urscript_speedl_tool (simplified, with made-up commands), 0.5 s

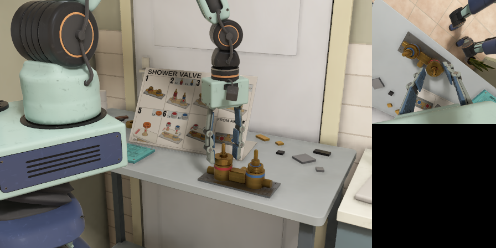R 88 377 920, 0 100 0, -93 1 -36, 56. Base. Camera 450, 0 31 95, 100 1 0

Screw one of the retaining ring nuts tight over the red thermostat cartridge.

speedl(in_tool([0.000, 0.001, 0.000, -0.01, 0.00, -2.05]), a=5)
rq_move(152)
set_base([0.000, 0.000, 0.000])
